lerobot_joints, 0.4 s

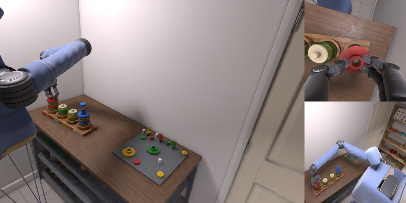R joints 101 -13 -110 85 -67 13 99, 635 344 173, -1 3 -100, 1 100 3, 30, tips 0 -26 175, 15 28 178, -15 26 177. Torso joints 799. Base. Camera -346 -1066 951, 82 38 -44, 46 -88 10
{"j1.pos": 100.8, "j2.pos": -13.2, "j3.pos": -109.9, "j4.pos": 84.6, "j5.pos": -66.8, "j6.pos": 12.6, "j7.pos": 99.1, "grip.pos": 20, "thumb_x.pos": 0.0, "thumb_y.pos": -26.3, "thumb_z.pos": 175.3, "index_x.pos": 15.2, "index_y.pos": 27.6, "index_z.pos": 177.6, "middle_x.pos": -15.2, "middle_y.pos": 25.7, "middle_z.pos": 177.2, "t1.pos": 798.9, "forward.pos": 0.0, "left.pos": 0.0, "turn_left.pos": 0.0}

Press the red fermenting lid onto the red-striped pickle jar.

{"j1.pos": 100.8, "j2.pos": -12.9, "j3.pos": -109.6, "j4.pos": 85.1, "j5.pos": -66.8, "j6.pos": 12.4, "j7.pos": 99.2, "grip.pos": 24, "thumb_x.pos": 0.0, "thumb_y.pos": -30.1, "thumb_z.pos": 175.4, "index_x.pos": 15.2, "index_y.pos": 31.6, "index_z.pos": 177.7, "middle_x.pos": -15.2, "middle_y.pos": 29.8, "middle_z.pos": 177.2, "t1.pos": 798.3, "forward.pos": 0.0, "left.pos": 0.0, "turn_left.pos": 0.0}
